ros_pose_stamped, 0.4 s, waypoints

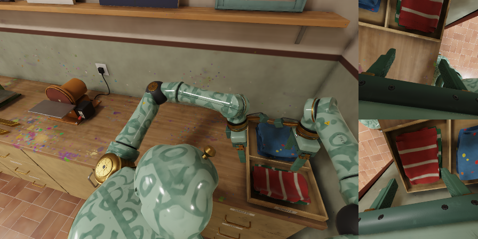R 604 -136 218, -2 -5 -100, 84 54 -5, 87. L 513 5 206, 14 -33 -93, -86 -51 5, 86. Base. Camera 69 -122 738, 49 54 -68, 74 -68 -1
right_pose: {position: {x: 0.6044, y: -0.1357, z: 0.2182}, orientation: {x: 0.479, y: 0.877, z: -0.029, w: 0.002}}
right_gripper: {position: 0.0871}
left_pose: {position: {x: 0.5129, y: 0.0046, z: 0.2062}, orientation: {x: 0.857, y: -0.481, z: 0.145, w: 0.112}}
left_gripper: {position: 0.0864}
base: {forward: 0.0000, left: 0.0000, turn_left: 0.000}

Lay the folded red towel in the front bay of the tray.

right_pose: {position: {x: 0.5803, y: -0.0689, z: 0.2438}, orientation: {x: 0.478, y: 0.878, z: -0.027, w: 0.000}}
right_gripper: {position: 0.1100}
left_pose: {position: {x: 0.4846, y: 0.0832, z: 0.2209}, orientation: {x: 0.858, y: -0.482, z: 0.141, w: 0.109}}
left_gripper: {position: 0.1100}
base: {forward: 0.0000, left: 0.0001, turn_left: 0.000}
